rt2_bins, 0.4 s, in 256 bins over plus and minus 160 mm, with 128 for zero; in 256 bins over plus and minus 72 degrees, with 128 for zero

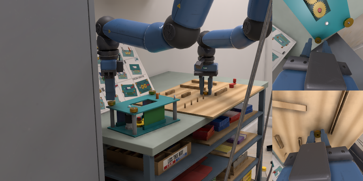R 399 -441 23, 0 0 -100, -98 -22 0, 23. L 537 71 119, 0 0 -100, -52 86 0, 39. Base. Camera -204 1116 451, 51 -83 -24, -86 -51 -4

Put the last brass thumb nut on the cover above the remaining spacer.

0 126 161 151 128 128 149 255 128 128 128 128 128 200 150 128 128 128
